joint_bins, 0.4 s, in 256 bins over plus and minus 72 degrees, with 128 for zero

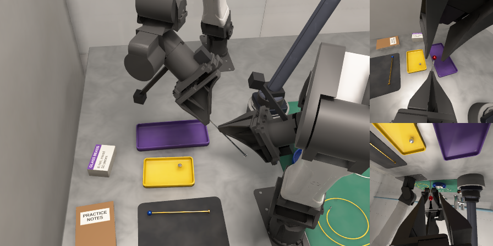R joints 59 22 84 73 42 -109, 179 86 122, -63 40 -67, -30 -92 -27, 36. L joints 119 -19 151 59 146 -86, 143 108 103, 78 -30 -55, -45 -88 -14, 2. Camera 303 583 635, -11 -68 -72, -99 16 0

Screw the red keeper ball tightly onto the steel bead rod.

128 127 129 127 128 121 108 128 128 128 128 128 128 0
